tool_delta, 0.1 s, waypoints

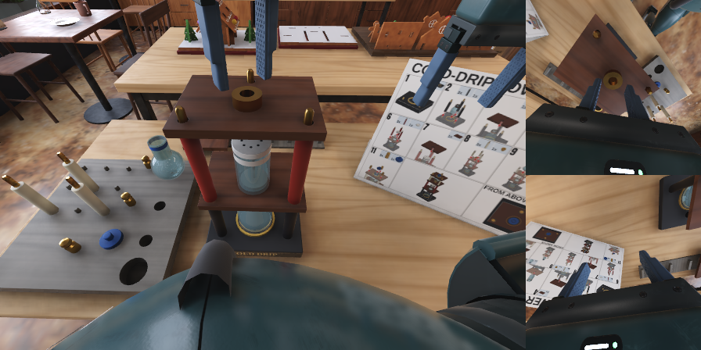R 284 162 292, -1 100 -1, -100 -1 2, 88. L -22 102 238, 0 100 1, -86 0 -50, 42. Base. Head -11 49. Camera 1175, 0 76 65, 100 0 0

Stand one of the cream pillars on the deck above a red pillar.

R500501500500500499500 L458564494501501501499 B500500500 E501499
